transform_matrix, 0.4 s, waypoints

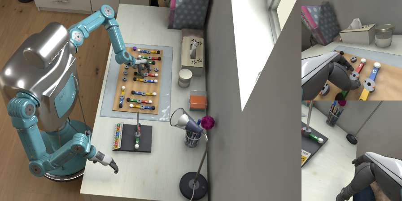R 492 -263 118, 0 0 -100, 100 0 0, 96, tips 15 -12 123, 21 106 124, 4 106 125. L 446 431 29, 40 -13 -91, -31 -95 0, 21, tips 15 -22 124, 15 -72 125, 7 -43 74. Base. Camera 877 -816 1630, -17 54 -82, 94 34 3
right matrix: -0.001 1.000 0.002 0.492 1.000 0.001 0.000 -0.263 0.000 0.002 -1.000 0.118; gripper: 0.096; thumb: 0.015 -0.012 0.123; index: 0.021 0.106 0.124; middle: 0.004 0.106 0.125
left matrix: 0.861 -0.312 0.403 0.446 -0.283 -0.950 -0.130 0.431 0.423 -0.003 -0.906 0.029; gripper: 0.021; thumb: 0.015 -0.022 0.124; index: 0.015 -0.072 0.125; middle: 0.007 -0.043 0.074
base: 0.000 0.000 0.000

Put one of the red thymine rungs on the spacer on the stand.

left matrix: 0.861 -0.311 0.403 0.446 -0.283 -0.950 -0.129 0.430 0.423 -0.003 -0.906 0.026; gripper: 0.012; thumb: 0.015 -0.027 0.124; index: 0.015 -0.065 0.125
